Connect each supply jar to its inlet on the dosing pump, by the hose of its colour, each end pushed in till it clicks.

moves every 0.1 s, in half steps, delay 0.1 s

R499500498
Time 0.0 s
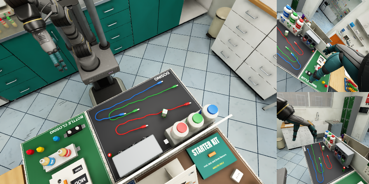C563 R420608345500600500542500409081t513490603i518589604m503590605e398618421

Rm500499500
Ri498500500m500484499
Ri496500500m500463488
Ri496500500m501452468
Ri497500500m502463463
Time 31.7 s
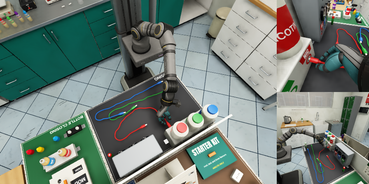C563 R528709310542577452410528466010t514523604i513555605m506537553e527649419

Ri500501500m500500506
Rt500503500i500497500m499500505
R498500501t500505500i500495500
R498502501i500495500m500500502
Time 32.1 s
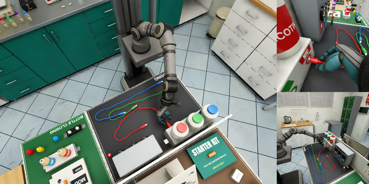C563 R528709310542577452410528466009t513524604i513554605m505537561e527648419

Rt499504500i500495500m500500501
Rt500504500i501495500
Rt500504500i501494500
R499500498t500504500i501494500
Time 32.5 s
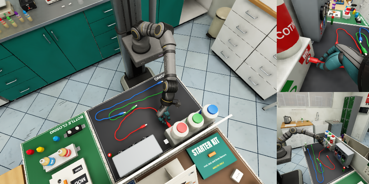C563 R528709310542577452410528466001t513529604i513548606m505536562e527648419

R501498497t500501499i500497499
R505496496t501511496i502488495m500500499
R508496493t502521492i504478490m500500497
R513496489t503528489i505474487
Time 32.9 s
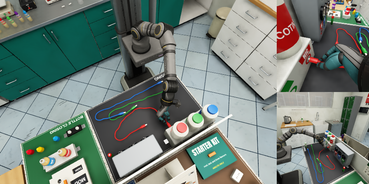C563 R528709310542577452410528466000t512529604i514545606m505536562e527649419

R517496487497500499500m500500497
R518498485t504525489m500500497
R521498483i505473486
R523498481m500500497
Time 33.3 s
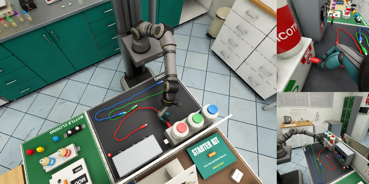C563 R529709309541577451410528467000t510533604i513547606m505537558e527650418

R526498477
R527500477
Rm500500498
hold
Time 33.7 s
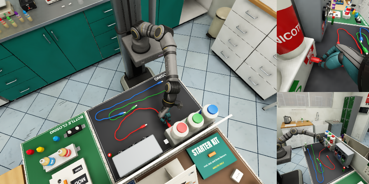C563 R530709308541577451409528468000t509535603i513548607m505537555e527652417

hold
Rm500501498
hold
hold
R512498491
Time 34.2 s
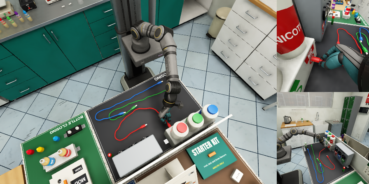C563 R530709308541577451409528468000t509536603i513548607m505538553e528652417

R501498497
R494498502
R489498504
hold
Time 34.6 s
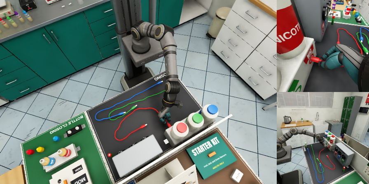C563 R529709308542577451410528467000t510535603i514547606m505538553e527650418

hold
R494494502500500500500
hold
hold
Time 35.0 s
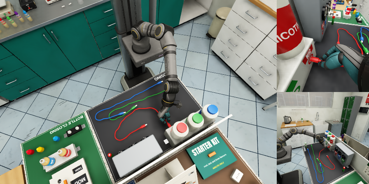C563 R529709308542577451410528467000t510534603i514545606m505538553e527650419

hold
R494496502
Rt504514494i503482492m500500502
Rt503499499i500499498m500500505
Rt502488501i499511499m500498507
Rt502487501i499514500m500499504
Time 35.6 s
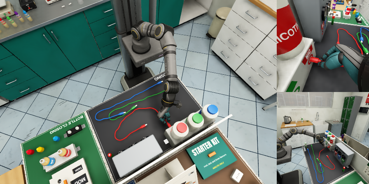C563 R529709308542577451410528467000t511531604i514546605m505537556e527650419

Rt502488501i499515500m500500502
Rt500494500i499507500m500500502
Rt500499500i500501500m500500502
R499494503m500500502
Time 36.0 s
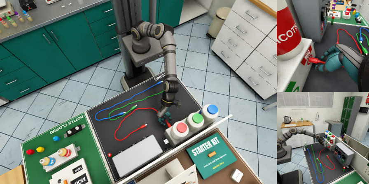C563 R528709309542576451410528466016t513520605i513560605m505536560e527649419

R497474514500498500500m500500502
R494452530500494500500
R495442547496482501500
R498446561494468502500
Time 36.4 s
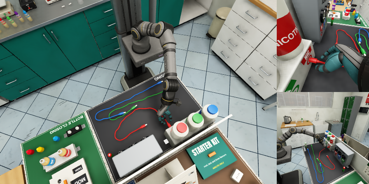C563 R528703312543576452411527463014t513520605i513559605m505536562e526644423

R501458564493460503500
R504470565493454503500
R506478560491452504500
R506484555491452504500
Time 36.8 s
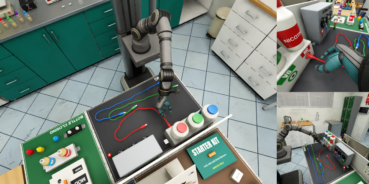C563 R528698322551575459420525445014t513520605i513559605m505536562e519631432

R507488553491452504500
R509492550491452504500
R508494548491452504500
R508494548491452504500
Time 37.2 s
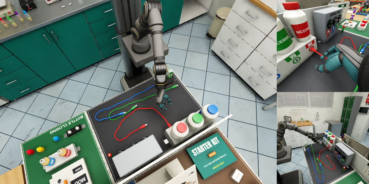C563 R530696332560574471439519423014t513520605i513559605m505536562e506624437

R507496547491452504500
R507498547491450504500
R508500544491450504500
R508502544491450504500
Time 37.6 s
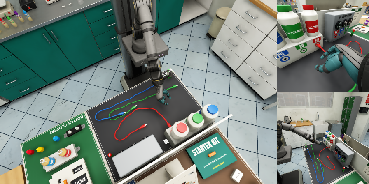C563 R531697340565575484461514409014t513520605i513559605m505536562e494622439

R508504544489450504500
R508506544488450502500e459500505
R509508546488450502500
R511510545490450502500
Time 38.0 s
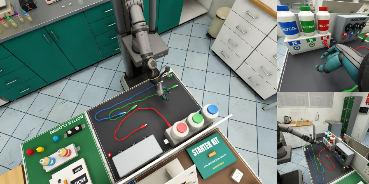C563 R532698347565575496483509402014t513520605i513559605m505536562e487622440

R512514547490452502500
R511516550491452504500
R509520552491452504500
R511522556491452504500
